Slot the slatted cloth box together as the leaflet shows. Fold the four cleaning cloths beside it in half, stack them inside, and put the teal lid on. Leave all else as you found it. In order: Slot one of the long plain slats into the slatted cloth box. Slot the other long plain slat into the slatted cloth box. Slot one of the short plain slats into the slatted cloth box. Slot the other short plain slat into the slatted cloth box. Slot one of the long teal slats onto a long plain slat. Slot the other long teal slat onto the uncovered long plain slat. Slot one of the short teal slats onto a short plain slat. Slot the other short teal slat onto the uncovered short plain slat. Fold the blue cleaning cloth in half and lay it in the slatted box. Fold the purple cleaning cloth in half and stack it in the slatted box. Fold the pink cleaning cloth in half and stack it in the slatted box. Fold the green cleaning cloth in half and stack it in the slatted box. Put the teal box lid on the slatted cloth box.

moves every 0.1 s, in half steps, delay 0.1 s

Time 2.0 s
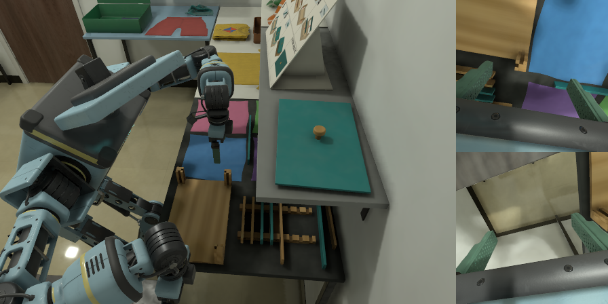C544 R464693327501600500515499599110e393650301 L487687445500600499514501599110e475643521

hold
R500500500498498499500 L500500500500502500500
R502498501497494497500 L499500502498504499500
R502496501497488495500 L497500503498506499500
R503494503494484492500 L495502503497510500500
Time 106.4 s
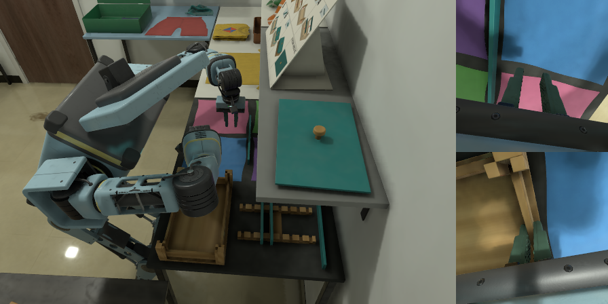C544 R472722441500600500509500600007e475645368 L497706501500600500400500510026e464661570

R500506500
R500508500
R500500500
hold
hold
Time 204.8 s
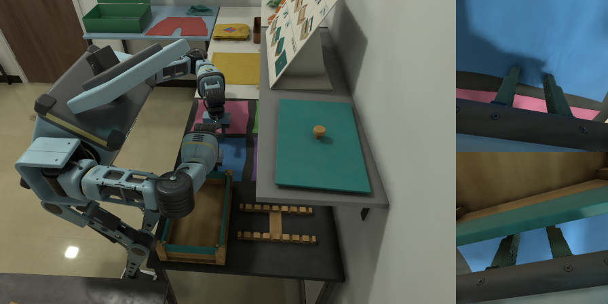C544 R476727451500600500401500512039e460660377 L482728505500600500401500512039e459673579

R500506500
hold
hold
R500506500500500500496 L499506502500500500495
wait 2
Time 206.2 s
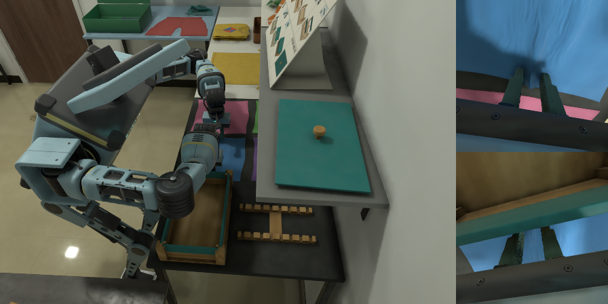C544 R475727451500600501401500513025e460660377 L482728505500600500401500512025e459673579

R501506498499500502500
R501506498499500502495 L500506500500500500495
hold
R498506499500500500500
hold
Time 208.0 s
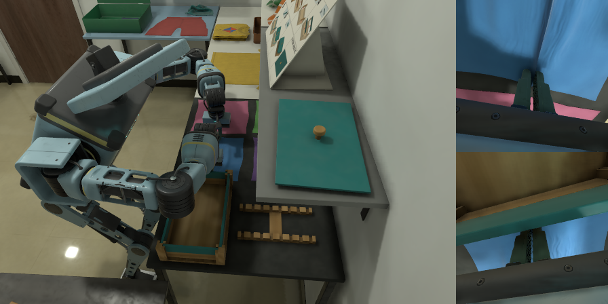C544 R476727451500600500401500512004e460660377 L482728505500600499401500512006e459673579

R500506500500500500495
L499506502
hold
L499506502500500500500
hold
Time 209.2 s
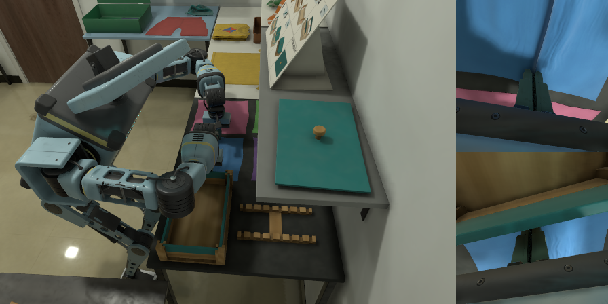C544 R476727451500600500401500512002e460660377 L482727505500600500401500512003e459673579

R498466499500500497500 L500466500501500496500
R498458499500500497500 L500458500501500496500
R501454498498500496500 L500454500501500496500
R502452501498500496500 L500452500500500494500
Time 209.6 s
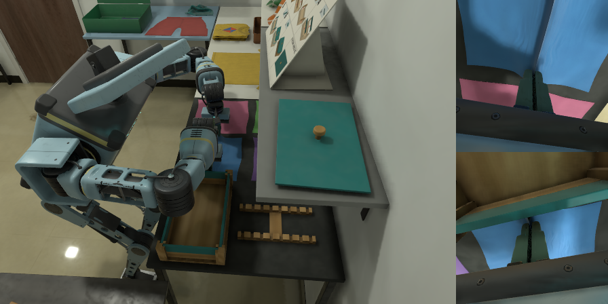C544 R476720451502600500401502513002e460656377 L482721505502600500401502512003e460670580

R503448500498500493500 L502448501498500493500
R504442498498500490500 L506442500498500490500
R507436498498500487500e491454498 L507438498499500489500
R507436498498500487500e490452499 L507436498501500487500
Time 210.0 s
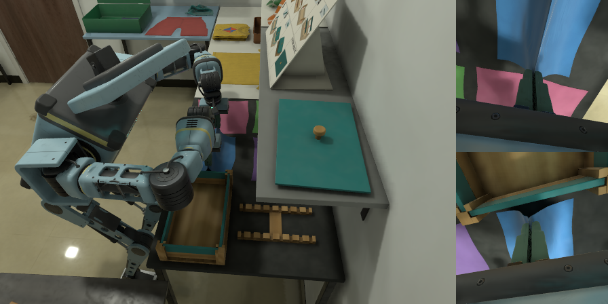C544 R476708451508600499401508512002e459649376 L483709505508600499401508512003e460666580

R508436497498500487500e489454501 L507436498499500486500
R511436494498500487500 L511436494498500487500
R515436489499500486500 L512436489499500486500e509466487
R517438486498500485500 L515438486499500486500e509464487
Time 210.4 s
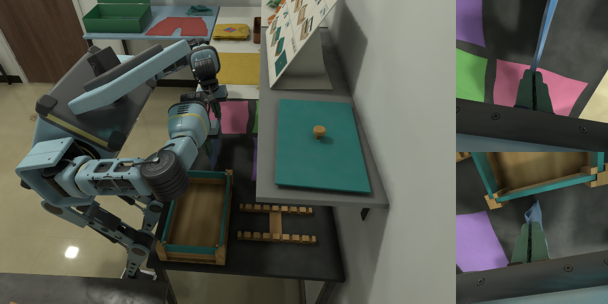C544 R478694450517598498402518512002e456639376 L485694504518598498402518512003e461660579

R516440482498498485500 L514440483499500486500e512464484
R511452470499498489500 L512452471499498489500e514458475
R507470453498500493500 L508468454499500492500e522460463
R504482437500500494500 L502482440500500494500e529474454
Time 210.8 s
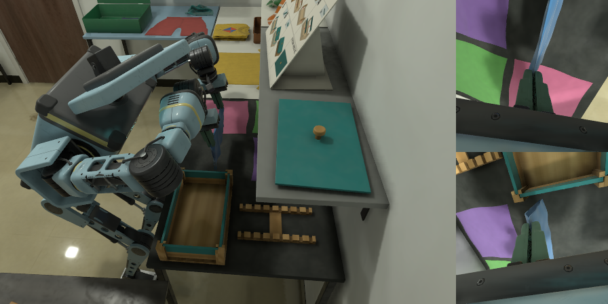C544 R481681446528596497405528511002e453632372 L487682500528596497405528511003e463651575

R503488433 L500490433498500496500e529470446
R499490431498500496500 L499492431498498496500e523456443
R499492431 L498490432498498496500
R499492431500500497500 L498490432498500496500
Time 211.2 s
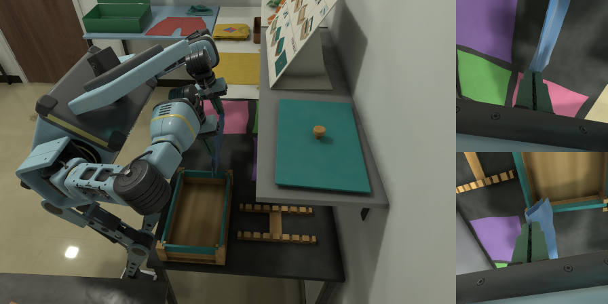C544 R482678431531595496406531511002e447632359 L488679486531595497406531511003e469643563

R501492432500500497500 L498494432500500497500
R502494430 L500494433500500497500
R504496432498500499500 L500496433500500497500
R504498435 L501500435
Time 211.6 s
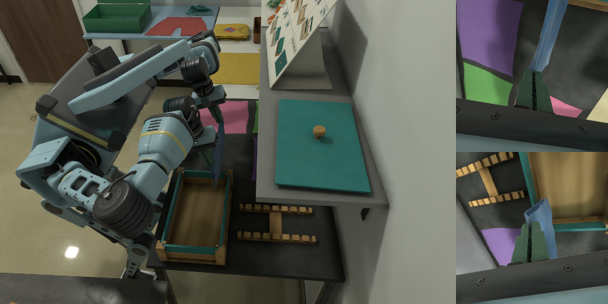C544 R482676416533594496406533511002e439635347 L487677471533594497406533510003e474639548

R504500435e459512456 L503502436
R504502435e456512456 L503502436
R504500435e458514460 L503500436
R504500435 L503500436
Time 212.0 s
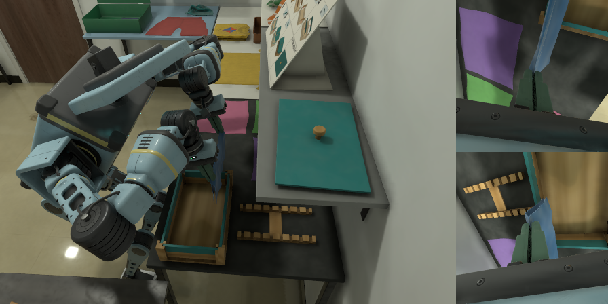C544 R482676401533594496406533511002e430639337 L488677456533594497406534510003e477638534

R506502436500498500500 L503502436
R506502436 L503502436
R504500435 L503502436
R503500442 L503502442
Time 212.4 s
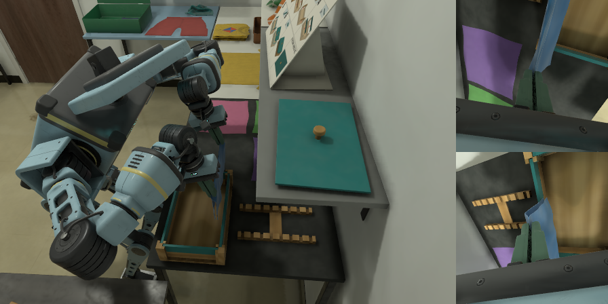C544 R483676387533594497406533510002e421643329 L488677442533594497406534510003e477637520

R504500450 L502500452500498500500
R503500463 L502500464
R501500474 L501500474
R501500487 L501500487
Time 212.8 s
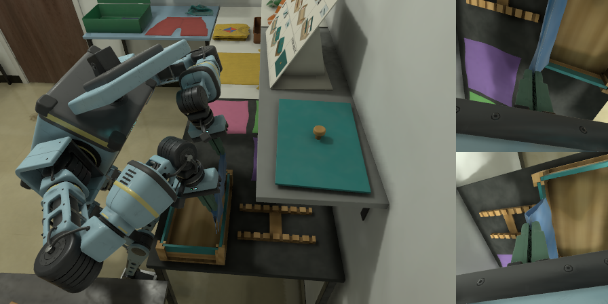C544 R484677376533594497406533510002e415646325 L489677431533594497406533510003e476637509

hold
hold
hold
hold
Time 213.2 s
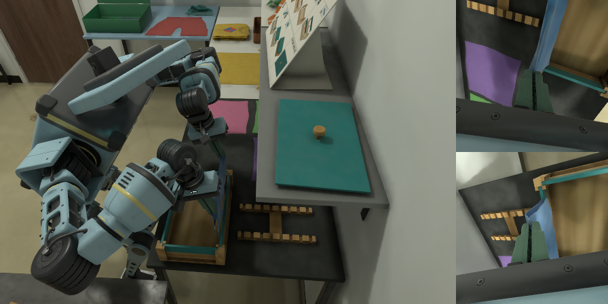C544 R484677374533594496406533510002e414646325 L489677429533594497406534510003e476637507

R499506502 L499506502e499494504
R496510502 L496512502e500498506
R492516501 L493516502
R492524501 L492522501499500502500
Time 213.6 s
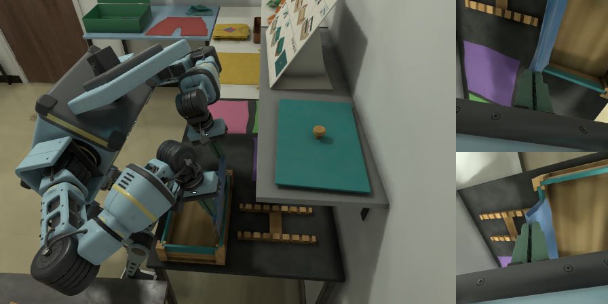C544 R483678374533594496406534510002e413647324 L488679429533594497406534510003e476637507

R492530501500500503500e493504496 L493530502
R494534500 L496536502500500503500
R497538500500500503500 L500540500
R501542498502500504500 L501542498500500503500
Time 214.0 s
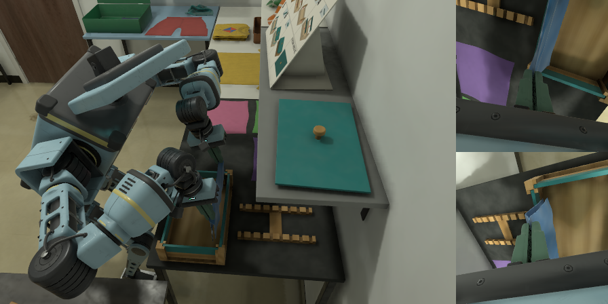C544 R482685374532595496406532510002e412648323 L487686429532595497406532509003e477640508

R503544500502498504500 L502542501502500504500
R500542500500500503500 L499540502502500504500
R492534501500500503500 L492534501500500503500
R483528501500500503500 L482528503500500503500
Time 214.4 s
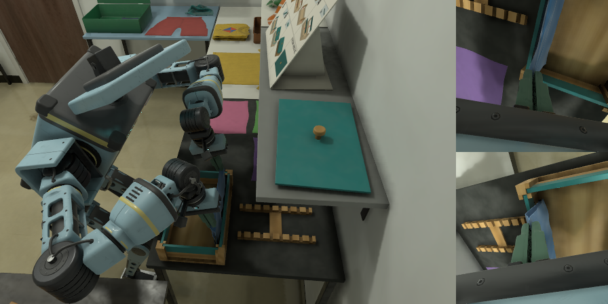C544 R482694374529596497405529510002e412652323 L487695429529596497405529510003e478645508

R477526502500500503500 L476526503500500503500
R475526502500500503500 L476526503500500503500
R472528502500500503500 L475528502500500503500
R472528502499500504500 L473528503500500503500
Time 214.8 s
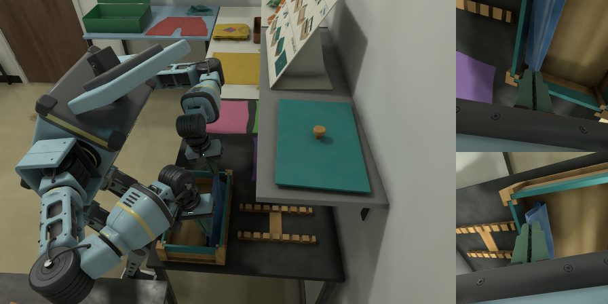C544 R477700375527596498404527510002e410654322 L481701430527596497404527510003e479648508

R472526502499500504500 L473526503500500506500
R472526502502500504500 L472526505
R472528502502500504500 L470528503502500504500
R472528502499500504500e487504494 L472528502502500504500
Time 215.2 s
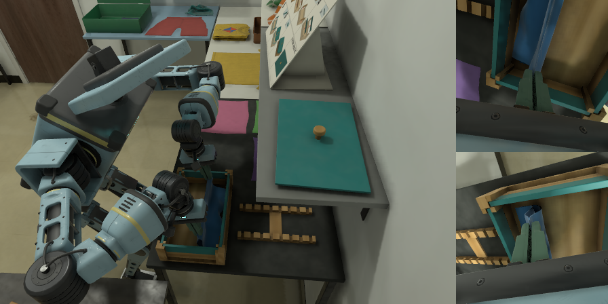C544 R470706376524597498403524510002e407657320 L475707431524597497403524510003e479652508

R472528502499500504500e488500495 L473528503
R472526502502500504500 L472528505500500503500
R475526502502500504500 L473526503499500504500
R475526502 L477526502500500503500
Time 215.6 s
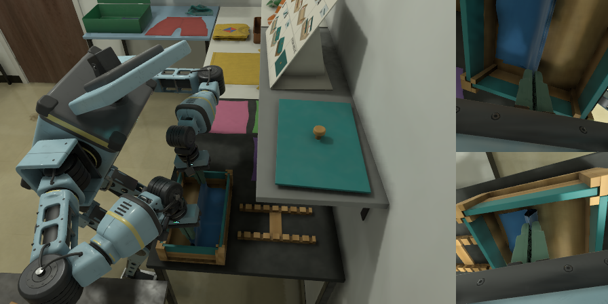C544 R464712376521598499403521510002e403658319 L469713431521598498403522510003e480656507

R477526502499500502500 L479528503500500503500
R477526502500500503500 L477526502500500503500
R480524501500500503500 L482522503
R484522500500500503500 L485520502502500501500
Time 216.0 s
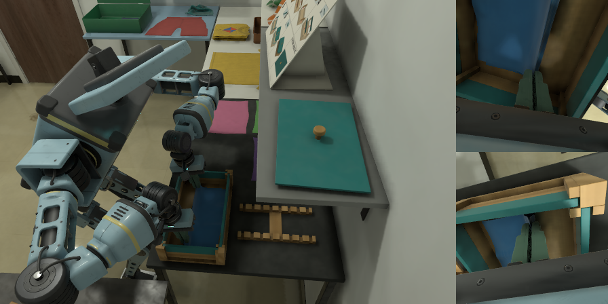C544 R459718377519598499402519510002e401660318 L464719432519598498402520510003e480659506

R489518501 L487518502500500503500
R492514501500500503500 L490514502500500503500
R494510500 L494510500
R494508500 L496508502
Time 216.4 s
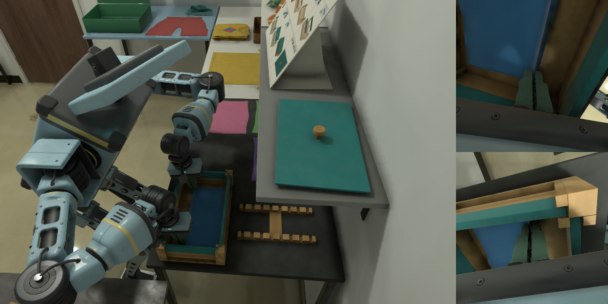C544 R457722377518598499402518510002e400662318 L461723432518598498402518510003e480662505

hold
hold
hold
L500500500
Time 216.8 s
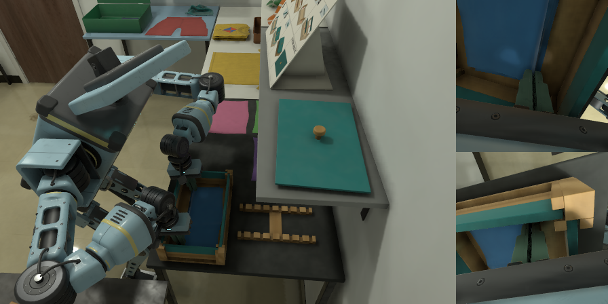C544 R456723377517598499402517510002e399662318 L461723432518598498402518510003e480662505

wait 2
R496498499499500504500 L494498500502500504500
R490498499499500507510 L490498499502500507510
R493498499499500504505 L493498499502498507505
hold
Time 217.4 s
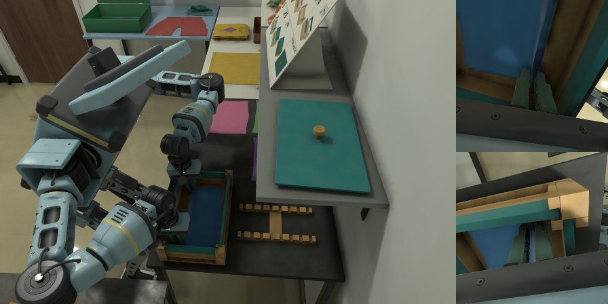C544 R455722377514599498402515510011e400662318 L460723432515599499402515510013e479663505

R500500500499500502507
R502500501500500500513 L503500500500500500513
R504500501
L503500500
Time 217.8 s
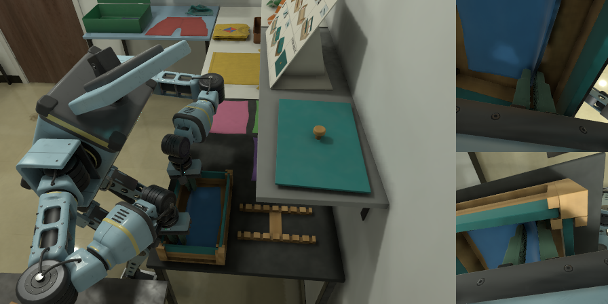C544 R455722377514599498402514510018e400662318 L460723432514599499401514509015e479663505

L503500500
Le500492503
hold
hold
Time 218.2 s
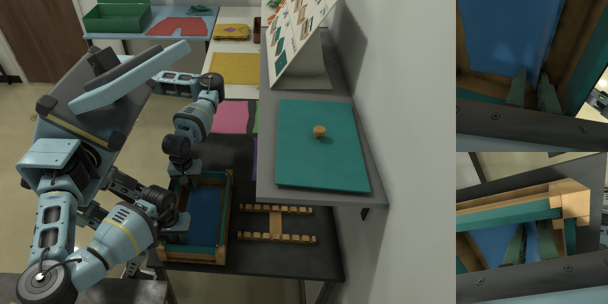C544 R455722377514599498402515510018e400662318 L460723432514599499401514509018e479662505

hold
hold
R500496500 L500496500
R501490498 L500490500
R501486498500500503500 L500486500500502500500
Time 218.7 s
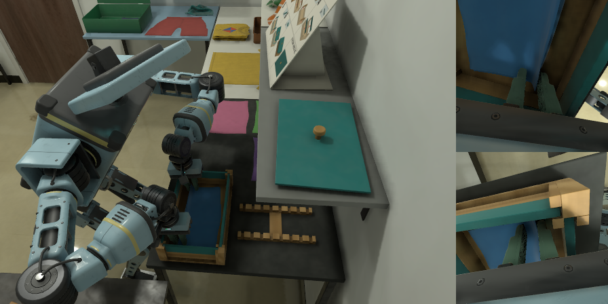C544 R455722377514599498402514510018e400661318 L460722432514599499401514509018e479662505

R500482500 L500482500
R500476500 L500476500
R500472500500500500503 L500472500500500500503
R504464501502502501500 L503464500
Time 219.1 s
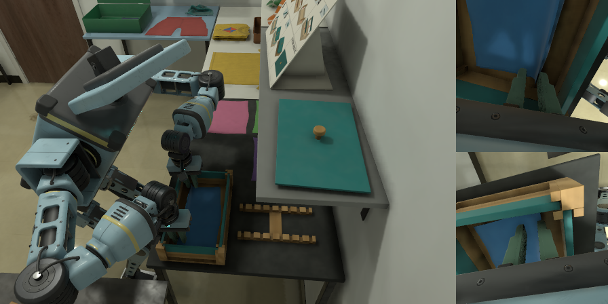C544 R455717377513599498401513510018e400660318 L460718432514599499401514510019e479660505

R508458499502500504500 L506456500500500503500
R508454499500500506500 L507452498500500506500
R507454498499500504503 L508454499500500506500
R507456498500500503500 L506458500502500504500
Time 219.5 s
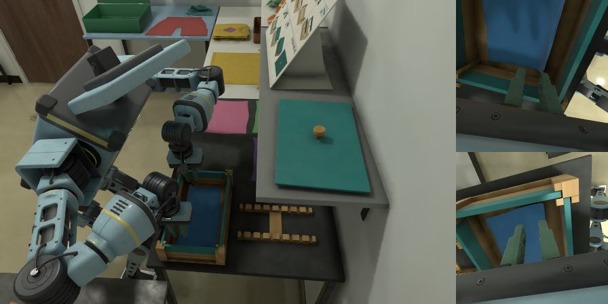C544 R457708377510599499401510510024e402657319 L462708432511599499401511510021e479655506

R506464500500500503500 L506464500500500503503
R506472500500500503500 L504474498500500503500
R504482501 L504482501
R503492500 L503490500
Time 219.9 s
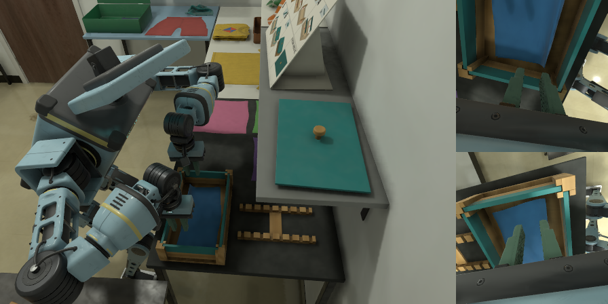C544 R458700377508600499401508510024e404655320 L463701431509600499401509510024e479652506

R500498500
hold
hold
B502502500
B508508500
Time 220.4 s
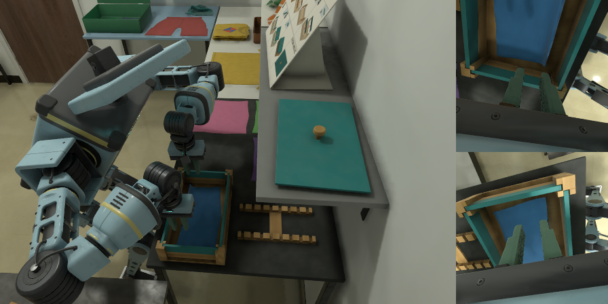C544 R458700377508600499401508510024e404654320 L463700431509600499401509510024e479651506

B515516500
B522523500
B526528500
B527529500
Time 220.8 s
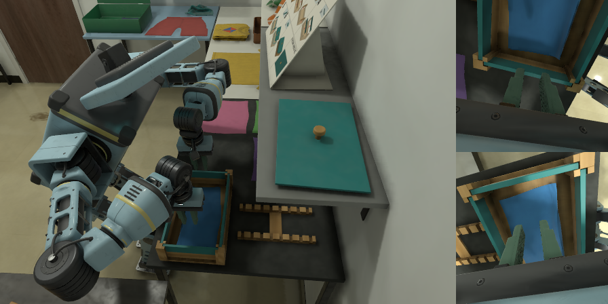C544 R467700383509600499401509510024e411654325 L471700438509600499401509510024e486651512

B525527500
B521522500
B514516500
B506507500
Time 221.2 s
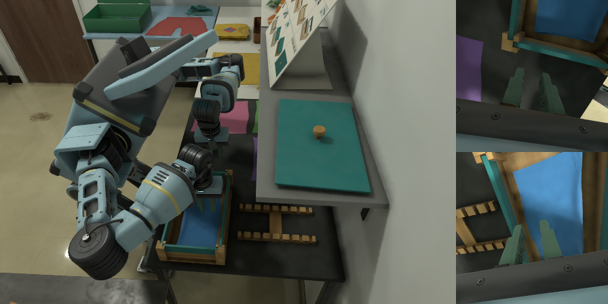C544 R479700393508600499401508510024e424654335 L484700448508600499401509510024e498651522

hold
hold
L498500499
hold
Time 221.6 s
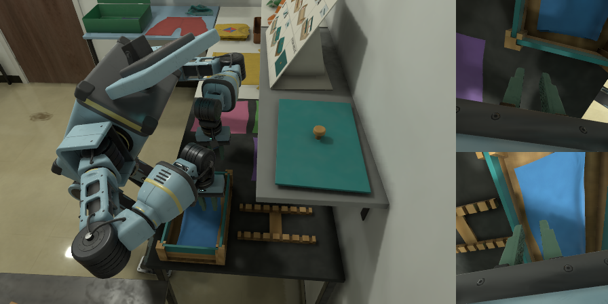C544 R479700393508600499401508510024e426654337 L484700448509600499401509510024e500651523

hold
hold
hold
R506500508 L506500508
R514502520500500500503 L513502519
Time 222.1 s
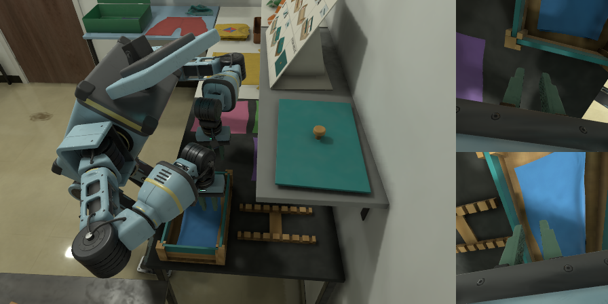C544 R479700393508600499401508510024e425654337 L484700448509600499401509510024e500651523

R522504533500500497500 L522504533
R527504542 L530504542500500497503
R533504550500500497500 L535502549
R538504557500500497500 L539504555500500497500
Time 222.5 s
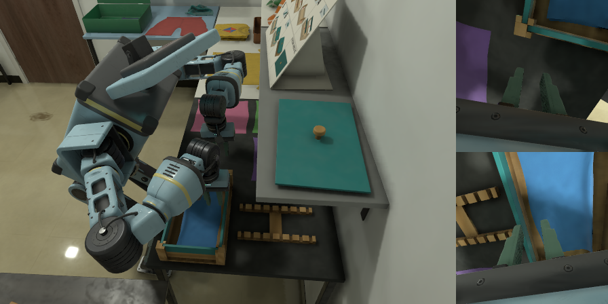C544 R484700400510600499401510510027e433654340 L489701455510600499401510510027e501652530

R541504560500500497500 L539504558500500497500
R541506560500500497503e562486541 L539504558500500497500
R538506560500500497500 L541504557
R538504560501500496500 L541506557500500497504
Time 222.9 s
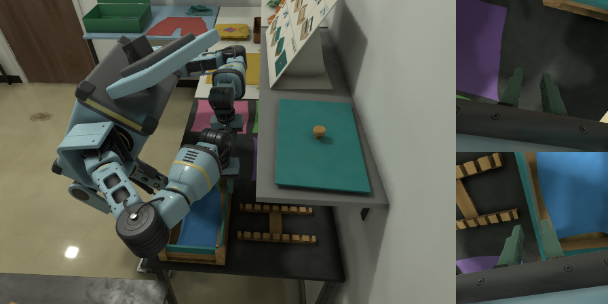C544 R493701413511599499401511510029e448652348 L497701467512599499401512510027e502653544

R539506558501500496500 L541506557
R542510555500500497503 L542508555500500497504
R545516552500498497500 L546514551500498497500
R547522549500498497500 L547522546500498497500
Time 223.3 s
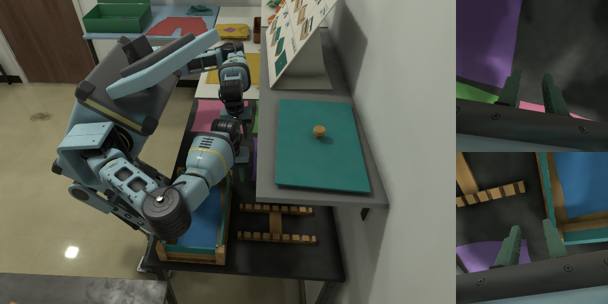C544 R502703426514599499401514510033e460651358 L507703480514599498401514510032e501655558

R550522546500500497500 L548526545500500497500
R550522546501500496503e537504548 L548526545500500497504e487510542
R549522548501500496500 L548526545
R548522545500500497500 L548524542500500497500
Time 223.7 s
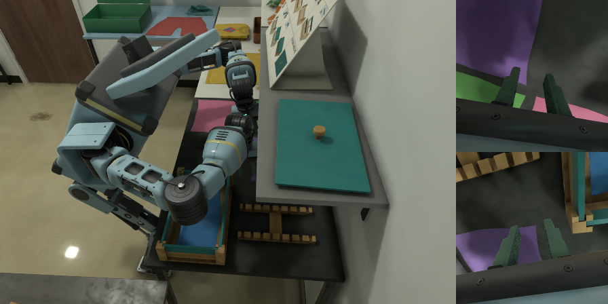C544 R514708437516599499402516510036e471654372 L519709491516599498402516510036e497659570

R553524533500500503500 L553524533502500501500
R558524522502500507500 L557524523500500506500
R562524514501500508500 L559524514501500508500
R562524511502500510500 L562522509501500511500
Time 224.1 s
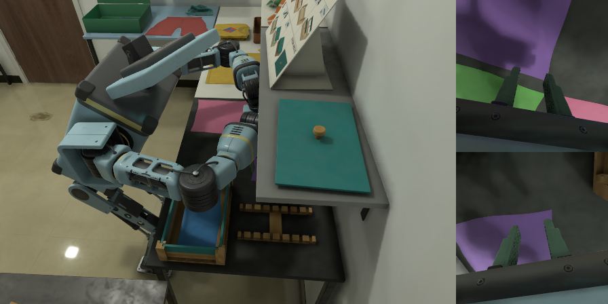C544 R525713444513599499401514510036e476657380 L529714498514599498402514510036e497661572

R564516506502500510500 L565516501501500511500
R565510498501500511500 L565510496501500511500
R561506494501500508500e518500558 L558508495502500510500
R552504495502500507500 L549506495501500508500
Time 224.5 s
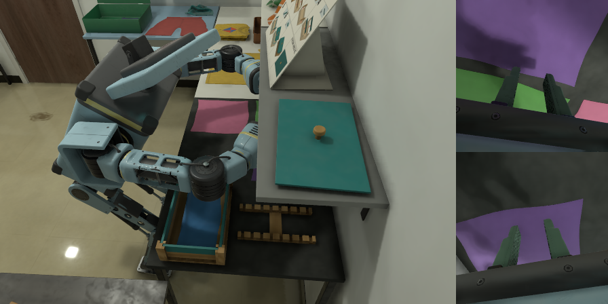C544 R539717445505600500401505510036e481660393 L543717498505600499401505510036e499664564

R541502496500500506500 L536504495500500506500
R527504497 L525504495500500503500
L514500499
R504500498 L504498501500500500500
